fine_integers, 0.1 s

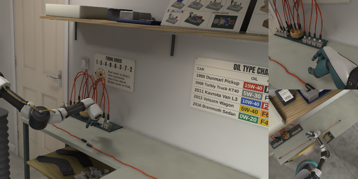R 495 -467 886, 0 59 -81, 100 2 1, 15, tips 15 26 124, 15 68 125, 6 43 74, -10 40 66, -22 39 59. Base. Camera -851 -1645 1595, 82 52 -25, 55 -83 6
49484,-46715,88633,-18453,-18798,-6095,1477,1525,2584,12408,1546,6779,12550,613,4343,7402,-1021,4036,6636,-2151,3893,5932,0,0,0

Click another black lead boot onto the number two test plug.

49481,-46618,88675,-18456,-18788,-6084,1492,1537,2564,12411,1534,6750,12543,577,4344,7391,-1025,4036,6630,-2069,3905,5943,-1169,-533,-889
